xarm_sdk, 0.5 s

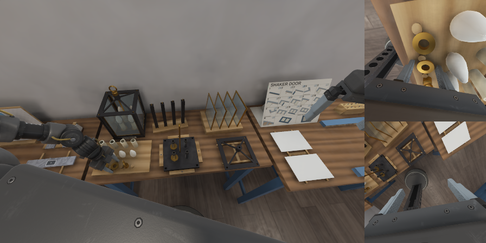R 427 -308 506, 0 0 -100, 0 -100 0, 110. L 290 450 36, 0 -24 -97, 100 -2 0, 54. Base. Head 14 52. Camera 123 19 775, 60 15 -79, 25 -97 0
right.set_servo_cartesian([427.0, -308.3, 506.2, 180.0, 0.0, 0.0])
right.set_gripper_position(850)
left.set_servo_cartesian([290.0, 450.0, 36.4, -180.0, 14.0, 88.9])
left.set_gripper_position(420)
base.move(0.0, 0.0, 0.0)
head.move(14.3, 52.0)

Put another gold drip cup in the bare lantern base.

right.set_servo_cartesian([427.4, -308.2, 506.2, 180.0, 0.0, 0.0])
left.set_servo_cartesian([290.3, 450.3, 36.0, -180.0, 14.0, 89.0])
left.set_gripper_position(289)
base.move(-0.1, 0.0, 0.0)
